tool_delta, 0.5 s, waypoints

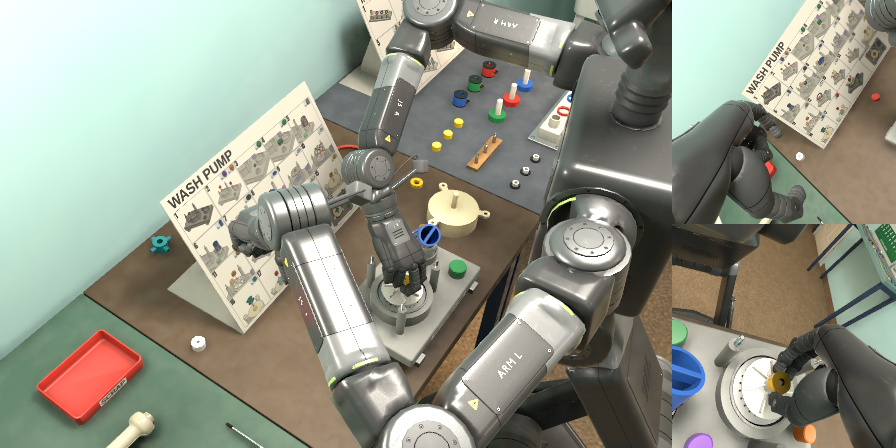R 127 1002 817, -1 100 0, 54 1 -84, 19, tips 14 30 124, 24 64 125, 6 63 125, -10 40 62, -21 39 56. L -84 786 676, 0 100 1, 49 1 -87, 41, tips 15 -8 117, 15 -85 118, 6 -43 74, -10 -40 66, -21 -39 59. Base. Camera 1927, 0 72 69, 100 -1 0

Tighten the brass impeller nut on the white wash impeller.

R499502498498501600485t503513497i499494498m500494498r500501495l500501496 L499501498500500500501t500500500i500499500m500499499l500500499 B500500500
